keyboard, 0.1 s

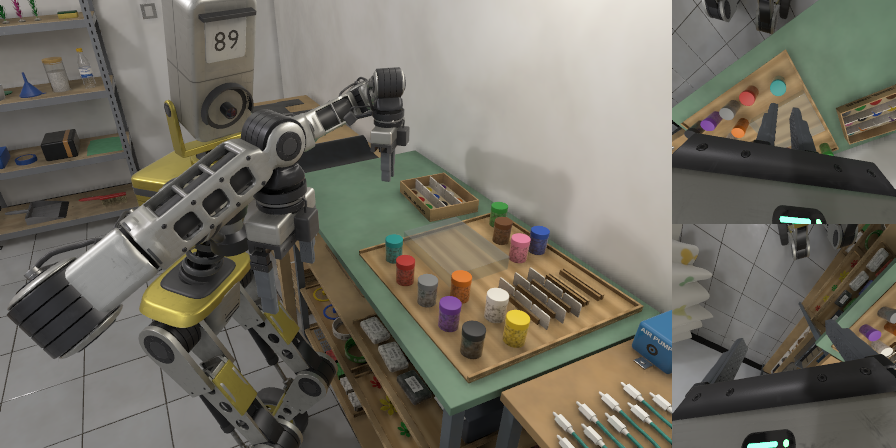R -85 407 537, 0 100 0, 36 0 93, 110. L 98 468 1001, 0 100 0, 37 0 93, 18. Base. Camera 705, -2 51 86, 100 5 0

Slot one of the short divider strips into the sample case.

B 0 0 3.7
